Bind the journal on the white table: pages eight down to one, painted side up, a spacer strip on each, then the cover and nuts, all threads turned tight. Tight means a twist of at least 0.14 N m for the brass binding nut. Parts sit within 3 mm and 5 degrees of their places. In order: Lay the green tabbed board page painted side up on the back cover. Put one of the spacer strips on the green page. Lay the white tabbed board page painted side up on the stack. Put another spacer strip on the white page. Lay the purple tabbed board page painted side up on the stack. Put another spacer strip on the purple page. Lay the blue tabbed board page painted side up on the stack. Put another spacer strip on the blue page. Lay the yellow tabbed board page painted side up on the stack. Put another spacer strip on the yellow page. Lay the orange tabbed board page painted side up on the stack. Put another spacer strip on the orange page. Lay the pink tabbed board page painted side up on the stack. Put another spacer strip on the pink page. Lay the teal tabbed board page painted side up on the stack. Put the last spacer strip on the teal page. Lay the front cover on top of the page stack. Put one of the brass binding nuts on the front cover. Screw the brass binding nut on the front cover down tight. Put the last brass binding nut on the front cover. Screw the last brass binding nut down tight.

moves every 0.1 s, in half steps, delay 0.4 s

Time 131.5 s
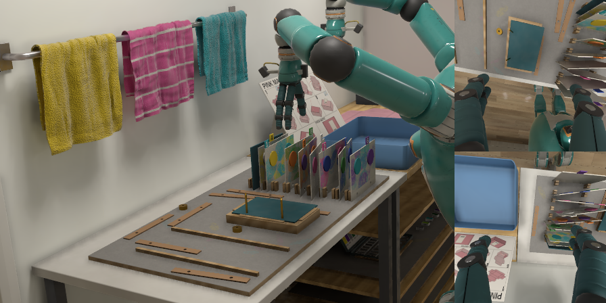C515 R579580768499600500459500409126t500425646i512574647m488574647e645541798 L536594670499600500541500591126t500575645i512426647m488426647e551550598

hold
R502492501e494506507 L502492501e496504501
R502476499501500502500e486512513 L502476501499500502500e489506501
R502458499e484506514 L502458501501500502500e489498503
R504444499e481494507 L502444499501500502500e492488506
R504438499501500502500e485484500 L502438499e498478508
R502452499e490482497 L502452499499500502500e502476507
R502458499e496476493 L502458499e507470504
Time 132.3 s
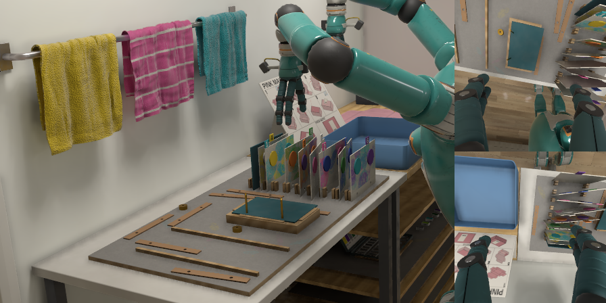C515 R579576768498600501459500409126t500425646i512574647m488574647e644543799 L536590670498600501541500591126t500575645i512426647m488426647e550551598

R502462501e496476491 L502462501e510472503
R500474500e496486491 L500472500e509480507
R498474501e497486487 L498474501e510482507
R495478503499500498500e505476481 L495480503501500498500e516480509
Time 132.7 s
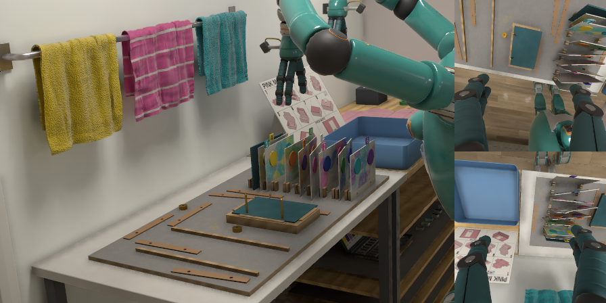C515 R580564768497600501459500409126t500425646i512574647m488574647e641540800 L537578670497600501541500591126t500575645i512426647m488426647e550547600

R491502504497500495500e502486484 L493502504497500495500e509500513
R491516504 L493514502e499514512
hold
R500498500500500500500 L499498502500500500500
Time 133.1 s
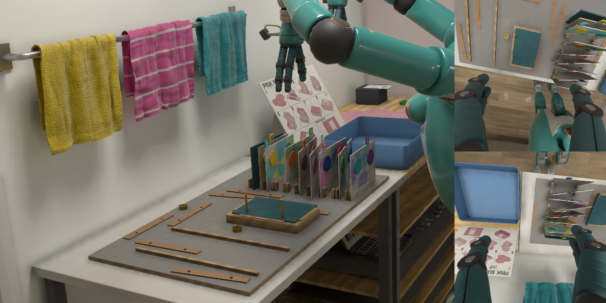C515 R580556768497600501459500409126t500425646i512574647m488574647e641534796 L537570670497600502541500591126t500575645i512426647m488426647e553540601

L502492501
R502494499
hold
L500498500
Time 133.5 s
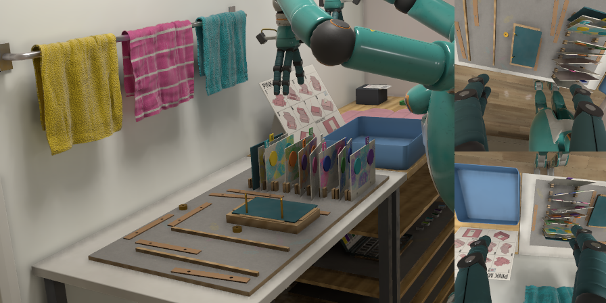C515 R578559768500600500459500409126t500425646i512574647m488574647e640534795 L535572670500600500541500591126t500575645i512426647m488426647e553542603

hold
hold
hold
hold
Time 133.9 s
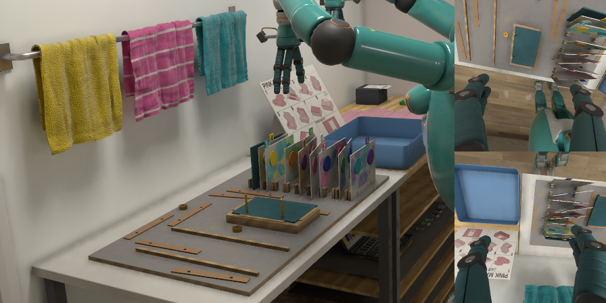C515 R578558768499600500459500409126t500425646i512574647m488574647e640534795 L536572670500600500541500591126t500575645i512426647m488426647e553542603

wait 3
B500501499
B500504498
B501508495
B502511492
R499498498 B502515490
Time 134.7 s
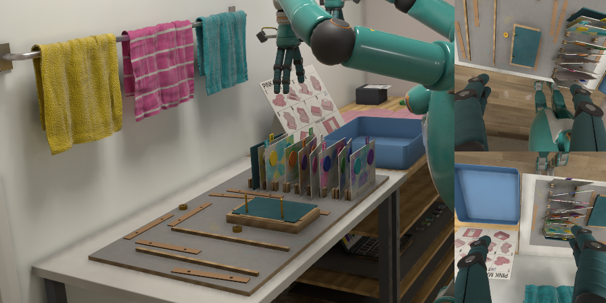C515 R578558768499600500459500409126t500425646i512574647m488574647e640534795 L536572670500600500541500591126t500575645i512426647m488426647e553542603

B502519488
B503522485
B503525483
B504528481
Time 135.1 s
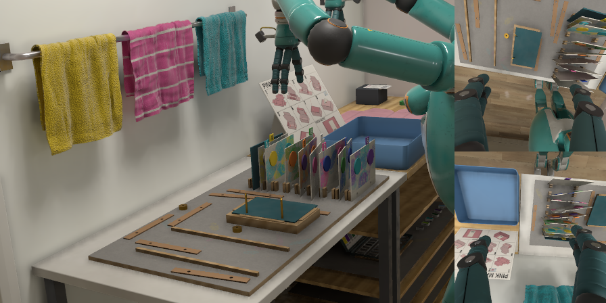C515 R578558767499600500458500409126t500425646i512574647m488574647e641534793 L534572670499600500542500591126t500575645i512426647m488426647e550542602

B504531479
B504533478
B504534477
B505536476
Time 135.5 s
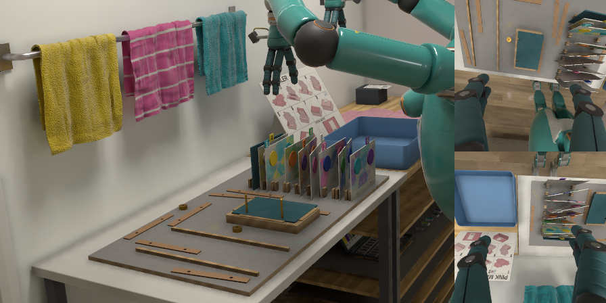C515 R578558762499600500454500411126t500425646i512574647m488574647e641534786 L529572667499600500546500589126t500575645i512426647m488426647e542542599

B505537475
B506538474
B506539474
B505539474
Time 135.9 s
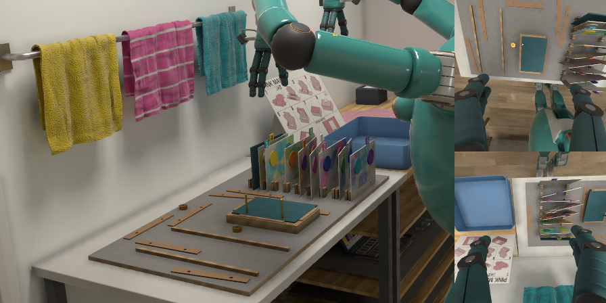C515 R576558754499600500448500415126t500425646i512574647m488574647e641534772 L521572663500600500552500585126t500575645i512426647m488426647e527542593

B505538474
B505537474
B505537475
B505536476
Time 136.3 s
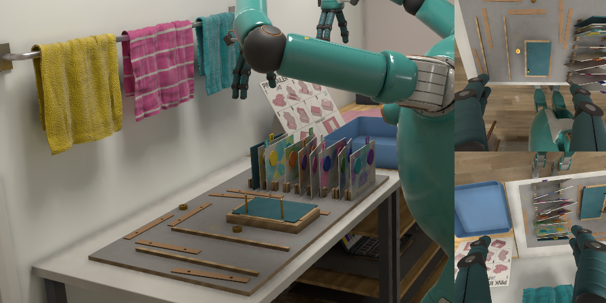C515 R573558747499600500441500419126t500425646i512574647m488574647e639534759 L511572660500600500559500581126t500575645i512426647m488426647e512542590

B505534477
B504531479
B504529480
B503526482
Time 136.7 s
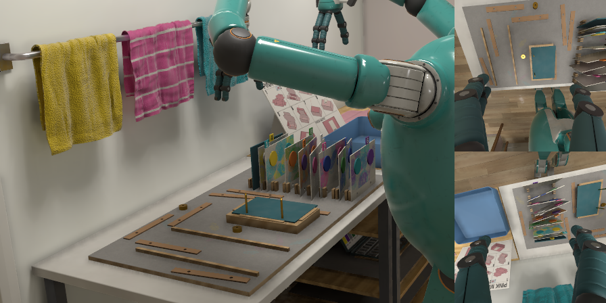C515 R570558739499600500435500424126t500425646i512574647m488574647e637534746 L502572658500600500565500576126t500575645i512426647m488426647e497542588

B503523484
B503520487
B502517489
B501513491
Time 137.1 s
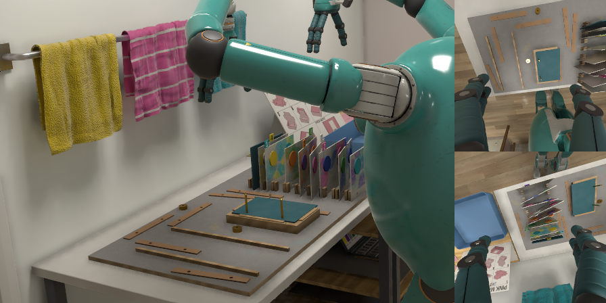C515 R567558733499600500430500428126t500425646i512574647m488574647e634534736 L493572656500600500570500572126t500575645i512426647m488426647e485542587

B501510493
B501506496
hold
hold
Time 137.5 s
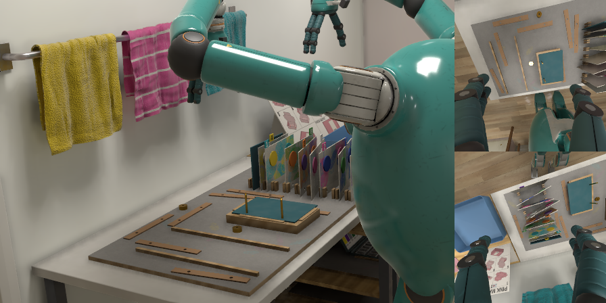C515 R565558730499600500428500431126t500425646i512574647m488574647e633534731 L488572655500600500572500569126t500575645i512426647m488426647e478542587

hold
hold
hold
hold
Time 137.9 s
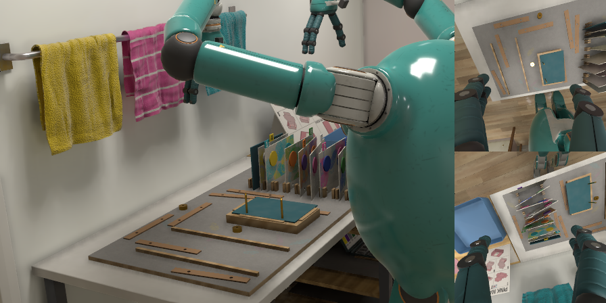C515 R565558729499600500427500432126t500425646i512574647m488574647e632534730 L487572655500600500573500568126t500575645i512426647m488426647e477542587

hold
hold
hold
R498500499
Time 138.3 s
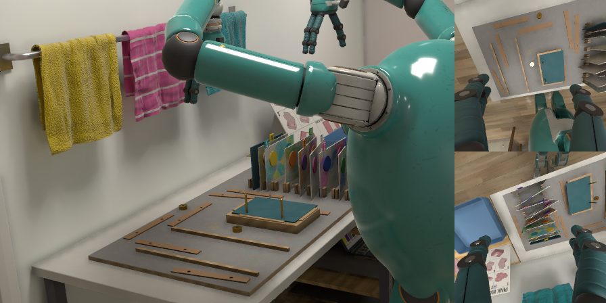C515 R565558729499600500427500432126t500425646i512574647m488574647e632534730 L487572655500600500573500568126t500575645i512426647m488426647e477542587

R496500499504498501500
R492498498510494503500
R488498497513492504500
R485496496515490504500e497488495
R483496495520488503500e498480491
R479494494526486505500e498482491
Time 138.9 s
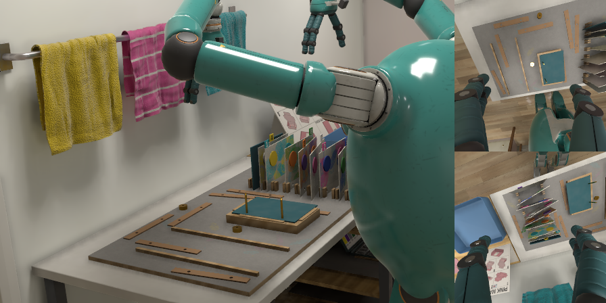C515 R564558729499600501427500431126t500425646i512574647m488574647e632534730 L487572655500600500573500568126t500575645i512426647m488426647e477542587

R474492489529482508500e496482491
R470490487531478509500e496480491
R467486484535474508500e497476489
R464484481539470509500e496474486
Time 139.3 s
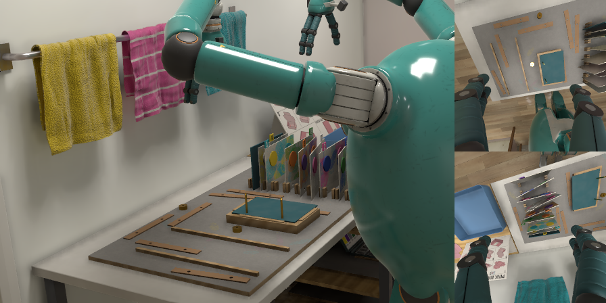C515 R561557728496599513433507427126t500425646i512574647m488574647e632531729 L487572655500600500573500568126t500575645i512426647m488426647e477542587

R461478475543466510500e499470483
R461476468545462511500e499468481
R459474461549458510500e497472482
R457472453551452510500e498468479
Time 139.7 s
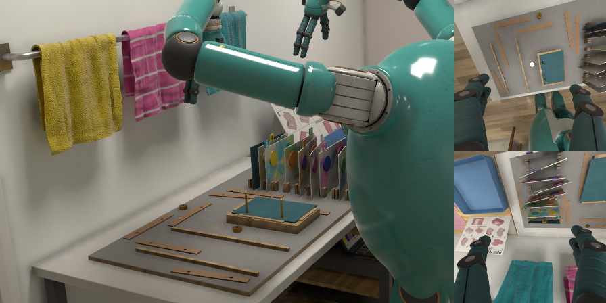C515 R554554726485591538446524419126t500425646i512574647m488574647e630525726 L487572655500600500573500568126t500575645i512426647m488426647e477542587

R447472446551446512500e501472482
R436480461535448516500e505492495
R429480486517456521500e514508508
R430486512506462524500e517526519
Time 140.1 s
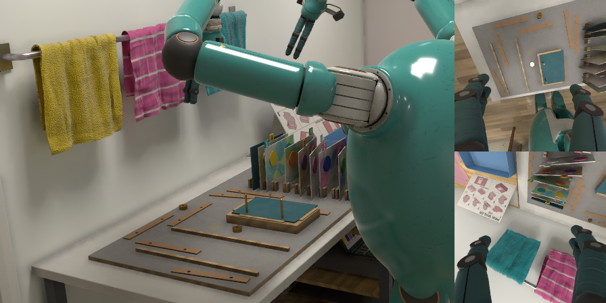C515 R545549719464572559468550420126t500425646i512574647m488574647e630518721 L487572655500600500573500568126t500575645i512426647m488426647e477542586

R433482523503464526500e521528521
R437478526506464524500
R443472526509464526500
R451472526513462527500e523536521
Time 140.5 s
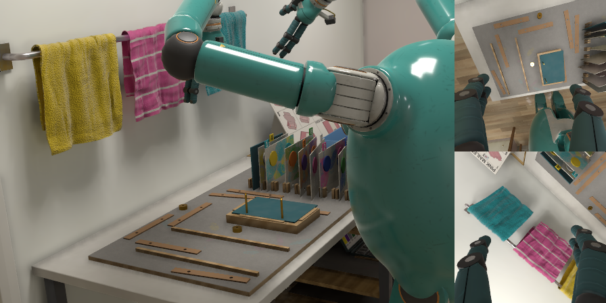C515 R530544712435552556488565425126t500425646i512574647m488574647e631519722 L487572655500600500573500568126t500575645i512426647m488426647e477542586

R462472525520464526500e528532518
R473476523524464525500e527530516
R481480522525464524500
R489486518529464523500
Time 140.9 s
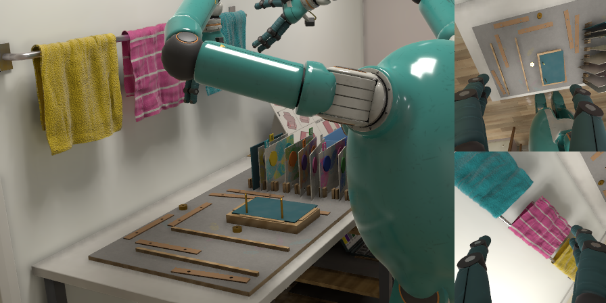C515 R516538716414535537496568427126t500425646i512574647m488574647e635526726 L487572655500600500573500568126t500575645i512426647m488426647e477542586

R498488514533464522500
R507494506536464520500
R510494494544462521500
R513494485551462518500
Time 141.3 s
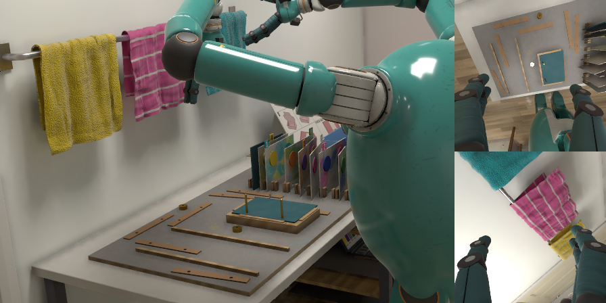C515 R511533720403517519501578438126t500425646i512574647m488574647e639531729 L487572655500600500573500568126t500575645i512426647m488426647e477542587

R519504478556460516500
R526516474556460514500
R532532474555460511500
R539544478554460509500e507520506
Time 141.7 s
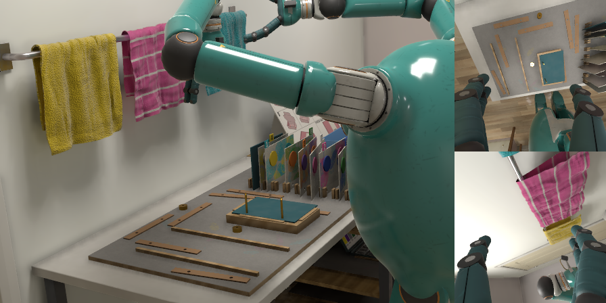C515 R511531721400499494501593462126t500425646i512574647m488574647e644538731 L487572655500600500573500568126t500575645i512426647m488426647e477542587

R547556482553458504500e507518504
R552568485550458500500e505514504
R559574490549458497500
R560580494549458497500
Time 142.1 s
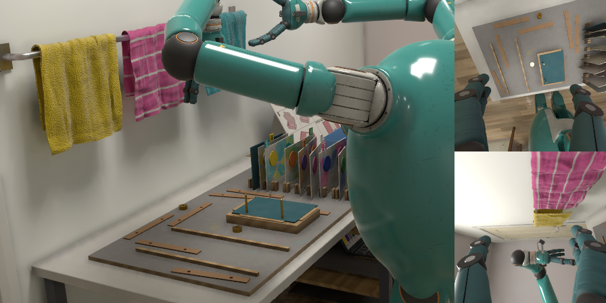C515 R518535714408498461495600508126t500425646i512574647m488574647e647541732 L487572655500600500573500568126t500575645i512426647m488426647e477542587

R554572494556456499500
R540562490568450501500
R524546490576446503500e454470493
R513534497576448503500e447462489
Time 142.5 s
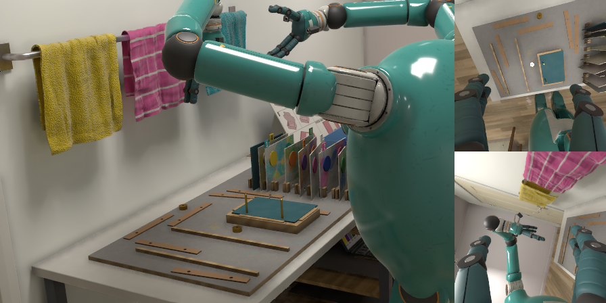C515 R530551711424517438487590542126t500425646i512574647m488574647e649543733 L487572655500600500573500568126t500575645i512426647m488426647e477542587

R512526510572450502500e447460487
R512520522567452498500
R514512531564456493500
R515500535558460492500
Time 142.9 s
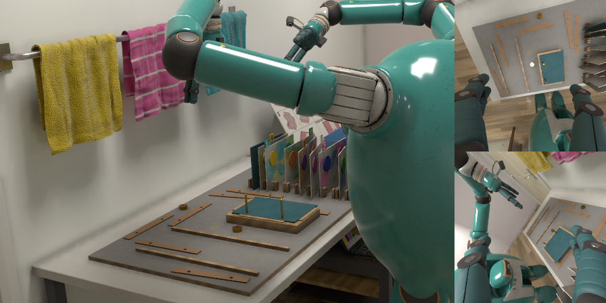C515 R538563710444546431467564569126t500425646i512574647m488574647e644541733 L487572655500600500573500568126t500575645i512426647m488426647e477542587

R514496537553466490500
R514490539547470488500
R514484537541474487500
R513480535537478486500
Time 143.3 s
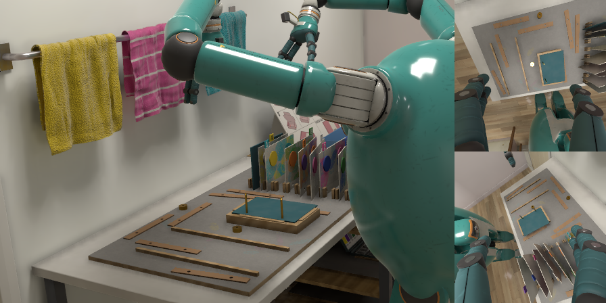C515 R542568716470582451438523575126t500425646i512574647m488574647e631531729 L487572655500600500573500568126t500575645i512426647m488426647e477542587

R512478530533480486500
R513478527527484487500
R511478522522488489500
R507480519519490491500
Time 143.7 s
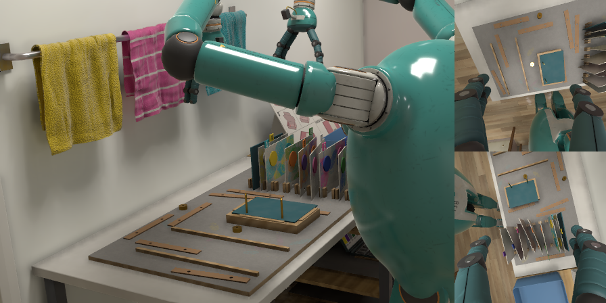C515 R546566725486596476424505564126t500425646i512574647m488574647e625525725 L487572655500600500573500568126t500575645i512426647m488426647e477542587

R506484514515492492500
R506490510510496494500
R503494505505498497500
hold
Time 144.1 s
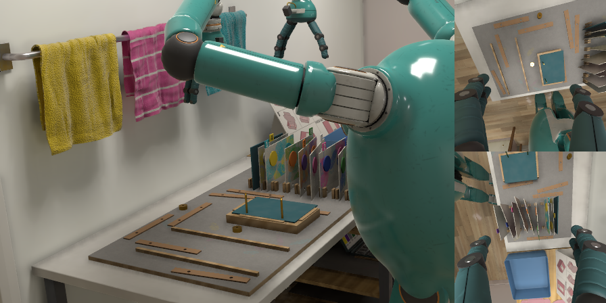C515 R548562730495600492418501557126t500425646i512574647m488574647e622522722 L487572655500600500573500568126t500575645i512426647m488426647e477542587

hold
Rt500504500i500496500m500496500 L508514500501498502500t500496500i500504500m500504500e501494490
Rt500512500i500488500m500488500 L519534499505494505500t500488500i500512500m500512500e501492482
L536560498507492512500t500488500i500512500m500512500e496504478
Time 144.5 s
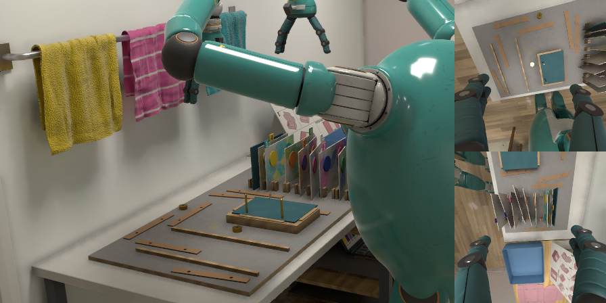C515 R549559733500600500415500553126t500425646i512574647m488574647e621520721 L487572655500600500573500568126t500575645i512426647m488426647e477542587

Rt500510499i500489499m500489499 L551584498512488516500t500490500i500511500m500511500
Rt500507499i500490499m500490499 L561600498514486518500t500493500i500511500m500511500
R500498500t500506500i500489500m500489500 L563602497515484519500t500494500i500511500m500511500
Rt500506500i500488500m500488500 L565606498515484519500t500494500i500511500m500511500
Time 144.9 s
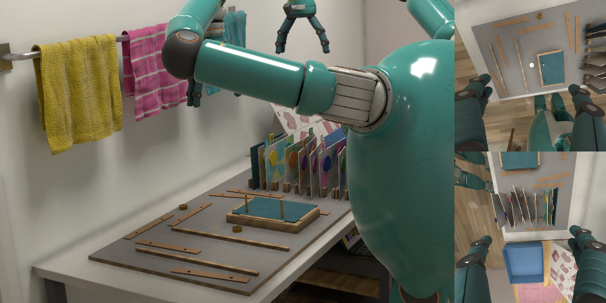C515 R549559733500600500415500553123t500429646i512569647m488569647e621520720 L489575655497600502572500570123t500571646i512431647m488431647e477541585

Rt500506500i500487500m500487500 L563604497516484517500t500494500i500511500m500511500
Rt500507500i500488500m500488500 L558594500515486514500t500493499i500511495m500511495
Rt500508500i500488500m500488500 L548578499513488512500t500492499i500511491m500511491
Rt500509500i500488500m500488500 L534556499510492509500t500492500i500513485m500513485e505528541
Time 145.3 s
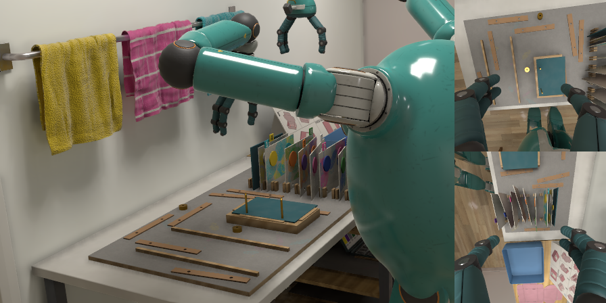C515 R549559733500600500415500553097t500441645i512555646m488555646e621520721 L501595655483598511564503577097t500559646i512445647m488445647e475546584

Rt500509500i500488500m500488500 L519532499507496506500t500491497i500511488m500511488e505516526
Rt500509500i500488500m500488500 L509514498503498503500t500491493i500511492m500511492e503508511
Rt500509500i500488500m500488500 L502504499t500491490i500510497m500510497
Rt500512500i500488500m500488500 Lt500488487i500506499m500506499
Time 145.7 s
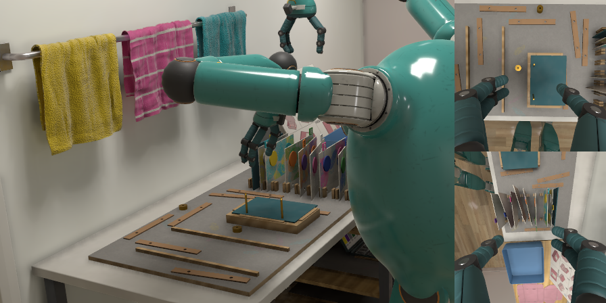C515 R549559733500600500415500553076t500448646i512541647m488541647e621520721 L513615656470594519555501583075t500551645i512459643m488459643e475556594

Rt500512500i500488500m500488500 Lt500489490i500506500m500506500
Rt500512500i500489500m500489500 Lt500491494
Rt500512500i500495500m500495500 Lt500494498i500503500m500503500
Rt500512500i500495500m500495500 L500500500t500495500
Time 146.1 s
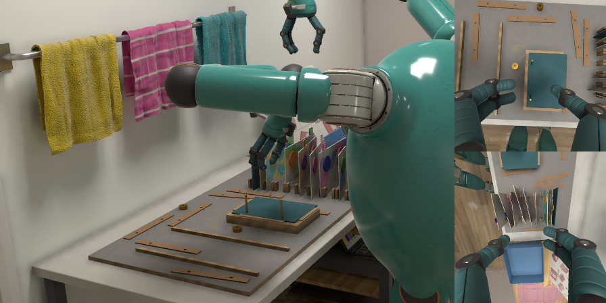C515 R549559733500600500415500553049t500460646i512526647m488526647e621520721 L515619656467592521553500585047t500538638i512474631m488474631e476558597

Rt500512500 Lt500494500
Rt500503499i500496499m500496499
Rt500509496i500491497m500491497
Rt500502500i500499500m500499500 Lt500502500i500497500m500497500
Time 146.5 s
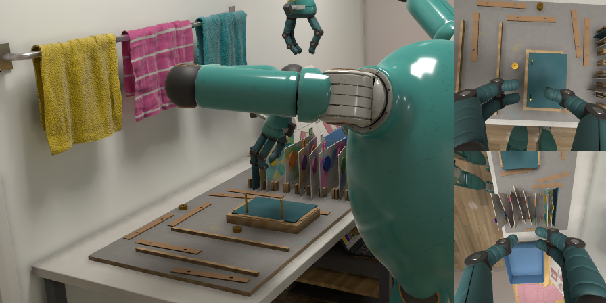C515 R549559733500600500415500553026t500473646i512515647m488515647e621520721 L515620656467592521553500585033t500528630i512478631m488478631e476558597

R500514500t500509497i500495498m500495498 L508504502498494499500t500511501i500488501m500488501
R498532501501500502500t500513495i500492496m500492496 L519510507497484497500t500514507i500480513m500480513
R493564504t500500501i500503501m500503501 L537522517494466492500t500519514i500483514m500483514
R490592506503500503500t500500501i500501501m500501501e512526518 L556532524491450489500t500515514
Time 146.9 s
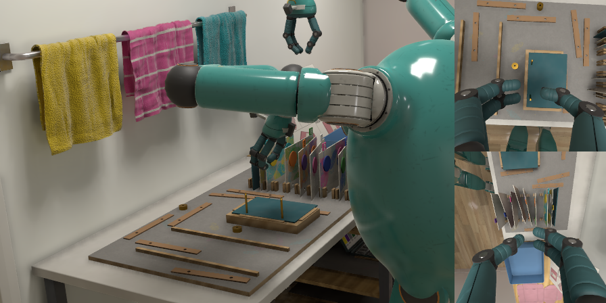C515 R549559733500600500415500553012t500482645i512511646m488511646e621520721 L515620656467592521553500585027t500523630i512479631m488479631e476558597

R488612507503500505500t500493504i500508503m500508503e511534522 L569538528487438488500i500494505m500494505e547526598
R488618507503500505500e506540523 L573540527486432492500e559510600
R488620505503500505500e500546523 L575542527484430498500e567506596
R486620504503500505500e497546520 L577544530485430502500i500499501m500499501e575506590
